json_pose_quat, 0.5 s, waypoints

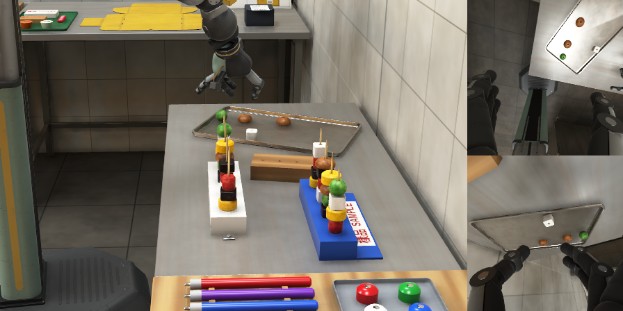R 480 -396 160, 31 45 -84, -81 59 2, 43, tips 0 -31 145, 23 103 128, 0 30 147, -23 33 147. L 483 -55 405, 0 0 -100, 0 -100 0, 126, tips 0 76 145, 23 -74 147, 0 -74 147, -23 -74 147. Base. Camera 111 -2166 717, 18 91 -37, 98 -19 0
{"right": {"position": [0.480, -0.396, 0.160], "rotation": [0.250, -0.434, 0.855, 0.136], "gripper": 0.043, "thumb": [0.000, -0.031, 0.145], "index": [0.023, 0.103, 0.128], "middle": [0.000, 0.030, 0.147], "ring": [-0.023, 0.033, 0.147]}, "left": {"position": [0.483, -0.055, 0.405], "rotation": [0.001, -1.000, 0.000, 0.001], "gripper": 0.126, "thumb": [0.000, 0.076, 0.145], "index": [0.023, -0.074, 0.147], "middle": [0.000, -0.074, 0.147], "ring": [-0.023, -0.074, 0.147]}, "base": [0.000, 0.000, 0.000]}

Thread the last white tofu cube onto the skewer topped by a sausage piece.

{"right": {"position": [0.526, -0.316, 0.064], "rotation": [0.227, -0.577, 0.766, 0.169], "thumb": [0.000, -0.031, 0.144]}, "left": {"position": [0.483, -0.054, 0.404]}}
